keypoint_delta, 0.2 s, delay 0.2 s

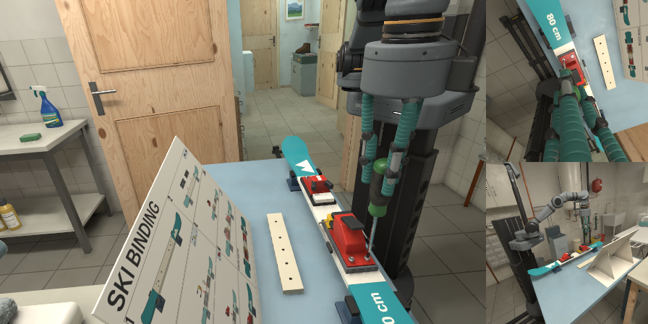R 206 228 371, 0 100 1, -93 1 -38, 31. Base. Camera 471, -3 45 89, 100 7 0

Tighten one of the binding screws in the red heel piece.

R501503501468499512530499487 B500500500
